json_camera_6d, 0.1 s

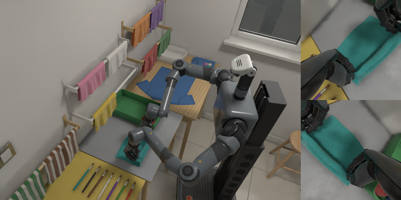R -7 229 1633, 40 74 54, -88 14 46, 0, tips 18 42 122, 25 59 125, 6 58 125, -13 51 121. L -83 343 1507, 35 83 44, 77 1 -63, 0, tips 17 -45 121, 25 -59 125, 6 -54 123, -13 -51 121. Base. Camera 1346, 7 -73 -68
{"right": {"position": [-0.007, 0.229, 1.633], "rotation": [-0.268, 0.655, -0.706, -0.875, 0.142, 0.463], "gripper": 0.000, "thumb": [0.018, 0.042, 0.122], "index": [0.025, 0.059, 0.125], "middle": [0.006, 0.058, 0.125], "ring": [-0.013, 0.051, 0.121]}, "left": {"position": [-0.083, 0.343, 1.507], "rotation": [0.527, -0.564, 0.636, 0.775, 0.010, -0.632], "gripper": 0.000, "thumb": [0.017, -0.045, 0.121], "index": [0.025, -0.059, 0.125], "middle": [0.006, -0.054, 0.123], "ring": [-0.013, -0.051, 0.121]}, "base": [0.000, 0.000, 0.000]}

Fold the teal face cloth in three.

{"right": {"position": [-0.016, 0.232, 1.641], "rotation": [-0.267, 0.651, -0.710, -0.850, 0.187, 0.492], "gripper": 0.000, "thumb": [0.021, 0.069, 0.108], "index": [0.023, 0.038, 0.116], "middle": [0.006, 0.047, 0.120], "ring": [-0.013, 0.052, 0.121]}, "left": {"position": [-0.092, 0.345, 1.515], "rotation": [0.526, -0.559, 0.641, 0.755, -0.040, -0.654], "gripper": 0.000, "thumb": [0.021, -0.070, 0.108], "index": [0.023, -0.039, 0.116], "middle": [0.006, -0.048, 0.120], "ring": [-0.013, -0.051, 0.121]}, "base": [0.000, 0.000, 0.000]}
